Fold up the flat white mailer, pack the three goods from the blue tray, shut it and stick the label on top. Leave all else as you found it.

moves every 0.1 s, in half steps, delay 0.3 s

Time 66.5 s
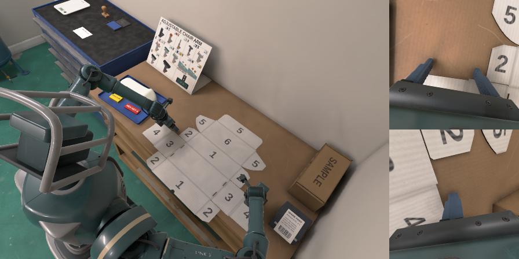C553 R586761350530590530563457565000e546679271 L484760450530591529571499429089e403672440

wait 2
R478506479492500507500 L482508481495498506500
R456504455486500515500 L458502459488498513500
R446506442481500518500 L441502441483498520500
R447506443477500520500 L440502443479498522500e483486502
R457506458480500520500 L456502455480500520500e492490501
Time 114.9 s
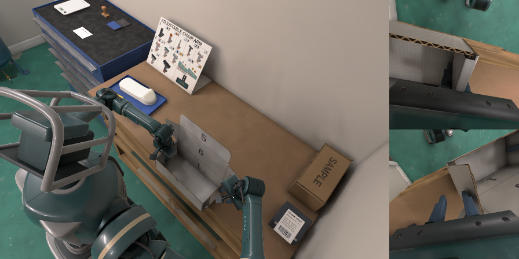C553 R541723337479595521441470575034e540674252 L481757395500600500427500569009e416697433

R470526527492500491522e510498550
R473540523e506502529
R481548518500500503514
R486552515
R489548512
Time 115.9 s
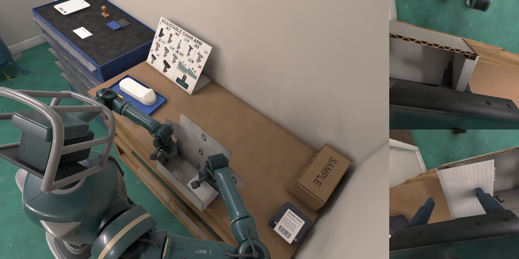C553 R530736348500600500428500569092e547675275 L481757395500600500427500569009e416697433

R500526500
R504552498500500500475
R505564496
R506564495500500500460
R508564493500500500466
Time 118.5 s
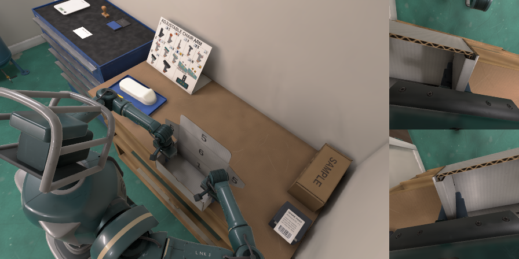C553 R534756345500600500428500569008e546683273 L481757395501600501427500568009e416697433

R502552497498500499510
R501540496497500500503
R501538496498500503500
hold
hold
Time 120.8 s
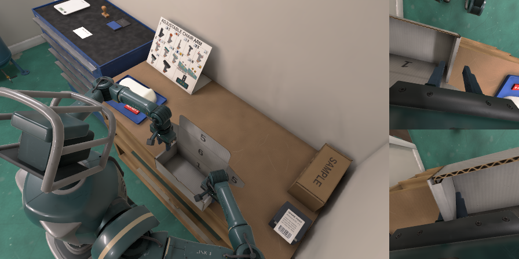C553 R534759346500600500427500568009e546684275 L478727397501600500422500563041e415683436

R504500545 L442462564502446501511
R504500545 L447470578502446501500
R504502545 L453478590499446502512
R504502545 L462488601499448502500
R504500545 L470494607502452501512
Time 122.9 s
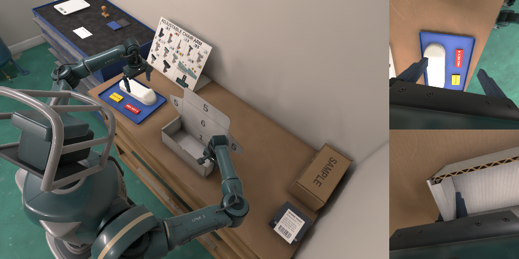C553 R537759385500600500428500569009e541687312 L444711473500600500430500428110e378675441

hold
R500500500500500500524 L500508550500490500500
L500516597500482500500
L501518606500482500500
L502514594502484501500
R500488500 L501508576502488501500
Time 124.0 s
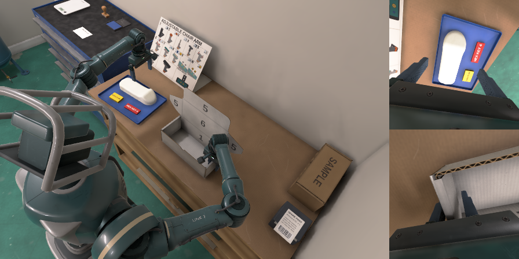C553 R537755385500600500428500569033e542685311 L444715498500600499442499418110e397673441

R502426501
R500460500
hold
hold
hold
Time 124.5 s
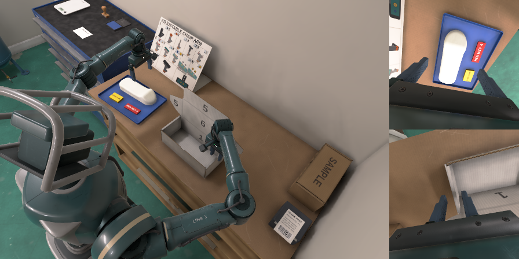C553 R538731385500600500427500569033e543674310 L444715498500600500442500418110e396673441

hold
hold
L499500502
hold
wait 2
R515476484500524507503 L487532510504500505500
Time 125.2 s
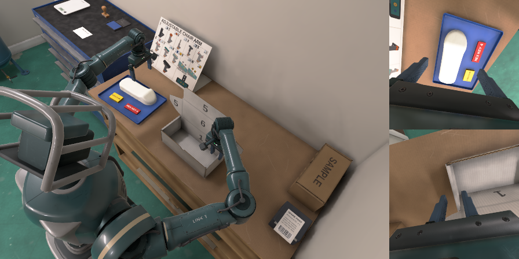C553 R538730385500600500428500569033e543674310 L444715498500600500442500418110e396673441

R529450467499548512504 L473564520506500509500
R537440460500558513500 L466578522507500510500
R536440462499558514500 L468576523509500512500
R535442463499558514500e507474463 L468576523509500512500
R535444466499558514503 L472576521507500510500
R538448476499558514500 L478576516505500506500
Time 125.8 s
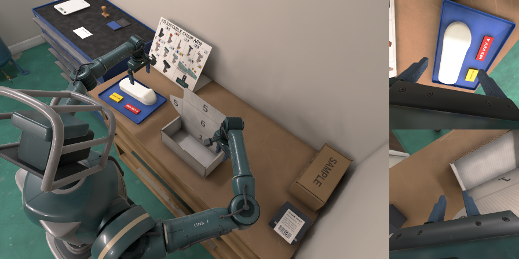C553 R543721379494600501450496587037e545671304 L439726502495600504442500418110e395677441

R540454490499558514500 L486576512504500505500
R541462508500558513500 L492566507
R543468519500558513500 L499548502502500501460
R544470525499556514500 L500526500500500500460
R545470526499556514500 L500508500500500500460
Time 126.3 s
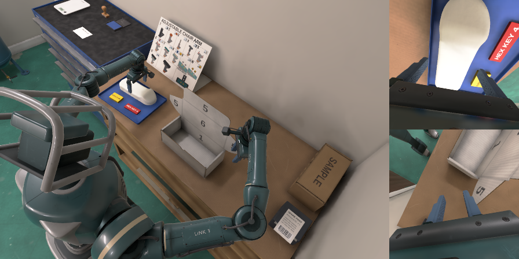C553 R553707372482598508505493600040e546666296 L433748507486599509443500418110e398686440

R544470528500558513500 L500500500500500500465
R541472525500554510500
R526482515500532507500
hold
hold
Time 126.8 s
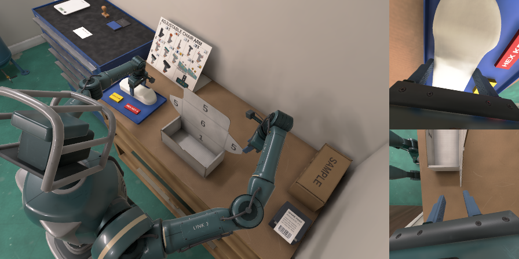C553 R565698378476595519557498582040e544663303 L432754507486598510443500418083e400689439

L500500500500500500495
L501492498
L502450497
R500500500500502500500 L504406491
L516400462501504498500
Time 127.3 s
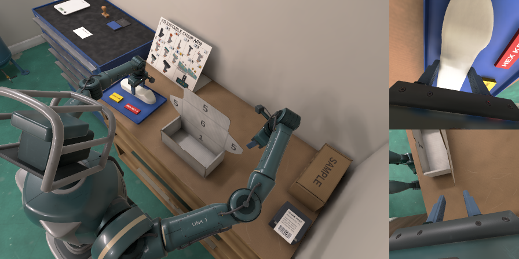C553 R568696380476594522568500573040e543662306 L432754507486598510442500418062e400689439

L527422430500506500496
L535444409500508500509
L541456398497508500490
L543462392497508500500
L544464391498510499509
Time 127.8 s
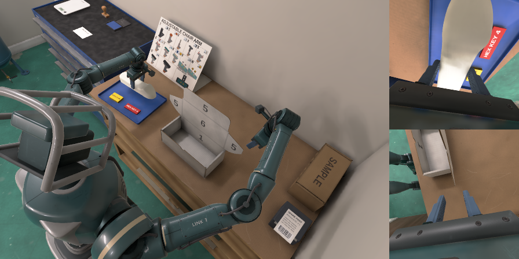C553 R568696380476595522569500572040e543662306 L436735499486598511440501420061e388681441

L547468393498510499500e502486501
L540476415
L522488457
hold
L500500500499500502497
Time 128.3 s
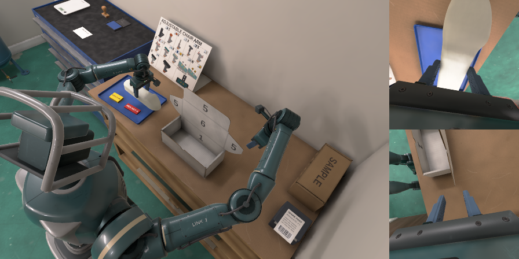C553 R568696380476595522569500573040e543662306 L447724471487598512434501425062e382678441

hold
L503500500500502500500
hold
L500500500
L510498490
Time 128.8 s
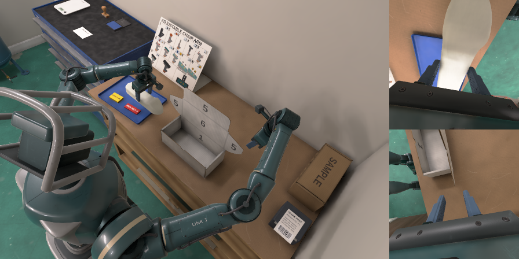C553 R568696380476595522569500573040e543662306 L450723465487598512433500426062e384678441

L539494461
L566490435500502500500
L576490425e564488498
L576494425500502500500e568478496
L577498427
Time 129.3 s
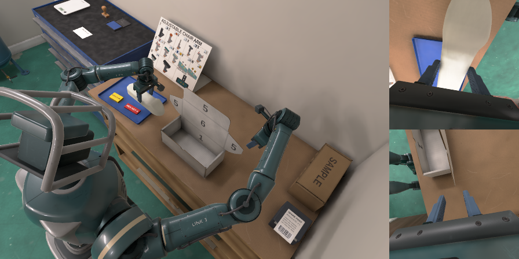C553 R568696380476595522569500573040e543662306 L453722462487598512433500426062e387678442

Re500500500 L580500430e578484486
L581502431e581478478
L580502430
L580504430
L581502431
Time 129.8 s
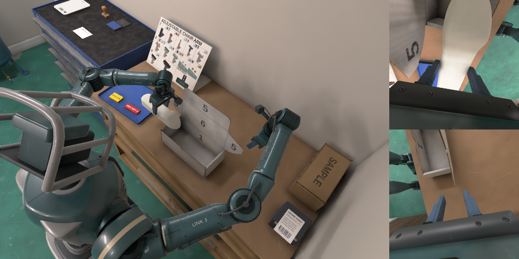C553 R568696380476595522569500573040e543662306 L475721441487598512431500427062e407674439

L580504430
L580504430
L579504431
L570504440501500498500
L541502465
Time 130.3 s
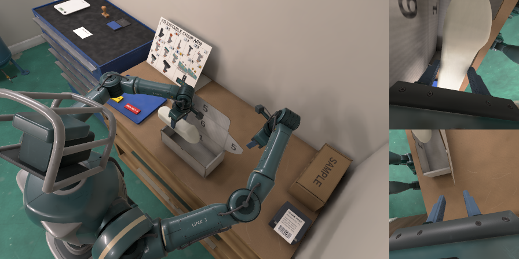C553 R568696380476595522569500573040e543662306 L497722422487598512432499427062e430673429

hold
hold
hold
hold
L500534500
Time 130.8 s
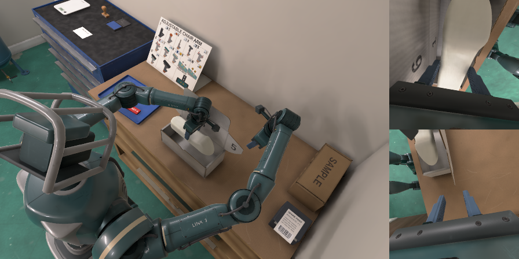C553 R569696380476595522569500573040e543662306 L511723410487598512432500427062e444673418

L500570500
L499584502
L498582499
L498578499
L500574500
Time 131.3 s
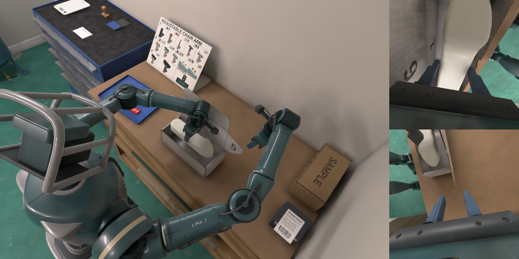C553 R568696380476595522569500573040e543662306 L511731410487598512432500427062e444677418

L500558500
L500542500500500500533
L500520500
hold
hold
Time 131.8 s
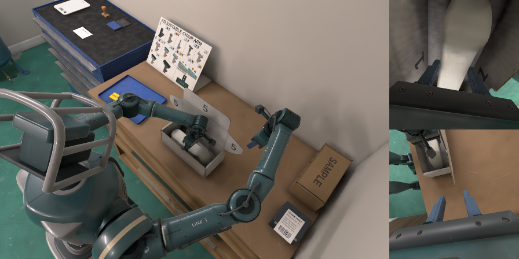C553 R569696380476595522569500573040e543662306 L510751410487598512432500427062e444687416

hold
hold
hold
hold
L500448500
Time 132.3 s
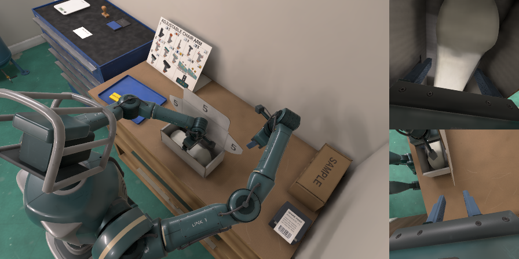C553 R568696380476595522569500573040e543662306 L511754410487598512432500427095e444688416

L499398502
L490382510
L473396523
L447426545
L422462564
L411486576
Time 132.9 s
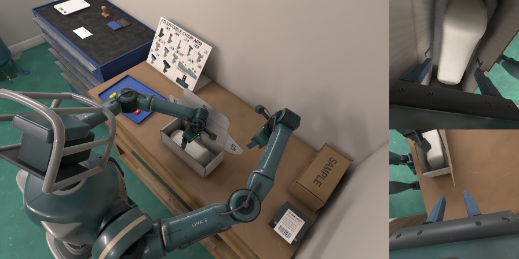C553 R568696380476594522569500573040e543662306 L510737411487598512432500427095e443679419

L410494578
L408498576
L408498576
L407500578
L408502576497500500495
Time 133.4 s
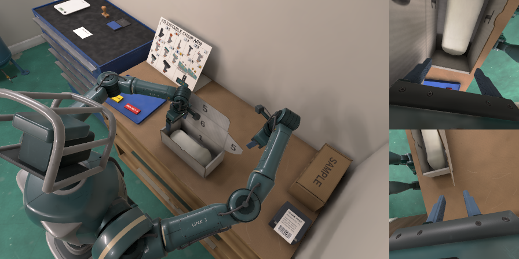C553 R568696380476594522569500573040e543662306 L489726428488598512432500427095e422674434

L408510574497498498500
L409516572497494498491
L407524571497494498500
L409530569496492495494
L410532568495492494500
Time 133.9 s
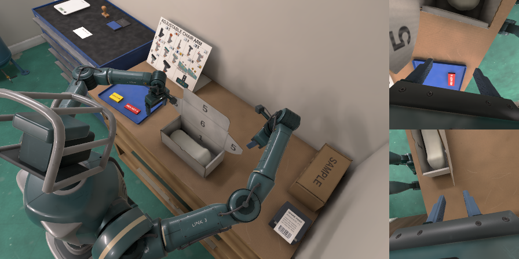C553 R568696380476594522569500573040e543662306 L464726449489599511432500427090e395674441

L410530568495492494495
L409530569496492495500
L409532569496492495494
L409532569495492494500
L410532568495492494495
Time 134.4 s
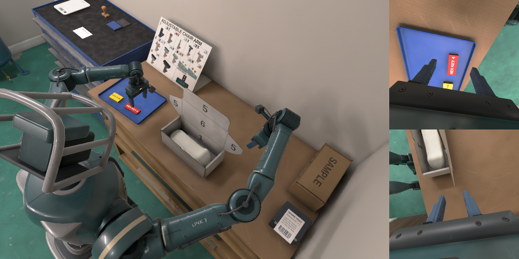C553 R568696380476594522569500573040e543662306 L439734468493600506437501422075e372678440

L410530568496492495500
L415528564496492495500
L449518539
L485506514500498500500
hold
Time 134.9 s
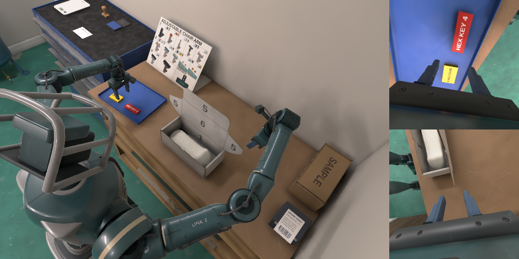C553 R568696380476595522569500573040e543662306 L414743487499600501443500418064e359680436

hold
L486532509
L474564518
L479566514
L491548506e507508500
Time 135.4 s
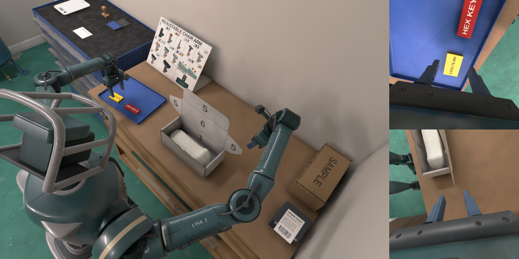C553 R569696380476595522569500572040e543662306 L407745492500600500445500416064e359681436

L498526499
hold
L500502500
L499500502500500500488
hold
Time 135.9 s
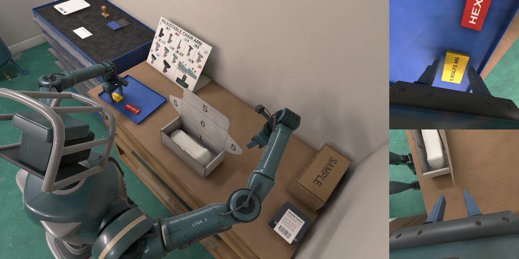C553 R568696380476595522569500573040e543662306 L403758495500600500445500416064e361684436

hold
hold
L500500500500500500489
hold
hold
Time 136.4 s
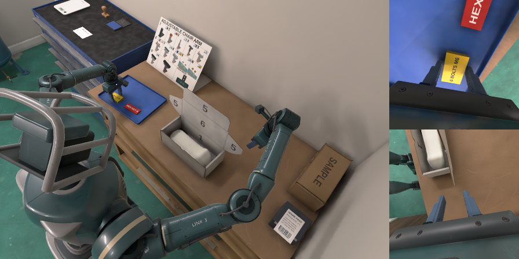C553 R568696380476595522569500573040e543662306 L403759495500600500445500416052e361684436

hold
L500500500500500500496
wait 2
L507452498
L516410489
L543412469500504500500
L567440450500506500500
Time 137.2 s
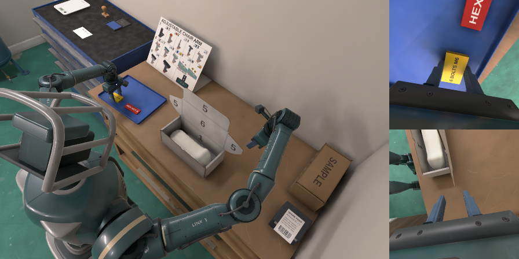C553 R568696380476595522569500573040e543662306 L403759495500600500445500416044e361684436

L584460440500506500500
L589472434498508499500
L590478432498508499500
L589478434500508500500e539490514
L589476434500508500500
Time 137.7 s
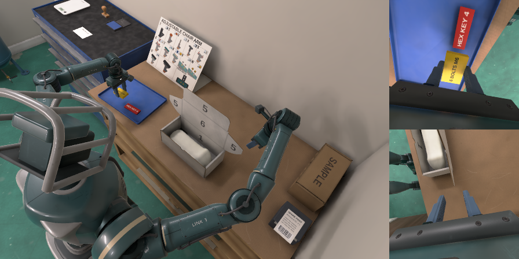C553 R568696380476595522569500573040e543662306 L417740485500600501442500418044e360679436

L589476434498506499500
L589476434498506499500
L589476434500508500500
L589478434500508500500
L590480432500506500500
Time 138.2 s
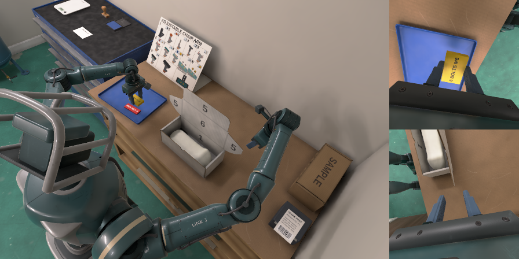C553 R568696380476595522569500573040e543662306 L441734467500600500437500423044e371678440

L589486431500504500500
L587492430498504499500e581490498
L588498428
L588502428
L587506427
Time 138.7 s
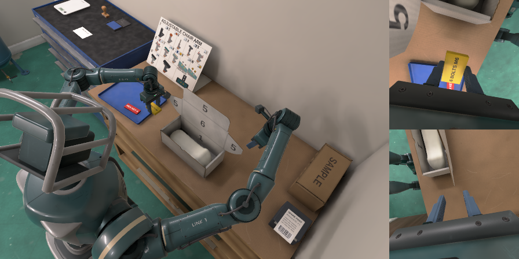C553 R568696380476595522569500573040e543662306 L466728448500600500432500427044e391677442

L583510429501500498500
L571520441
L557538457
L532562477
L510578493
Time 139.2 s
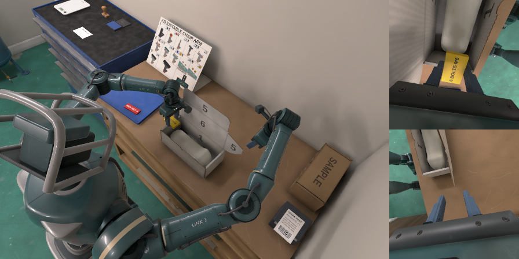C553 R568696380476595522569500573040e543662306 L489729428500600500431500427044e415677437

L500570500
L499552502
L500528500
hold
hold
